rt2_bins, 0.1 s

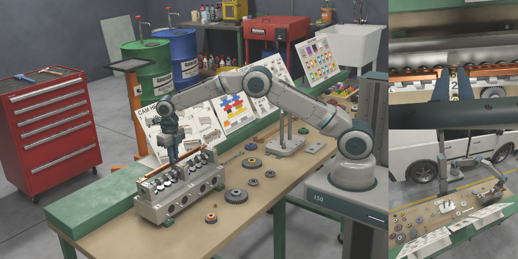R 371 -587 184, -1 1 -100, -100 -2 0, 12. Base. Camera 1279 484 906, -64 -66 -40, -69 72 -9

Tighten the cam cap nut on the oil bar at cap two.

0 128 128 128 128 128 108 255 128 128 128
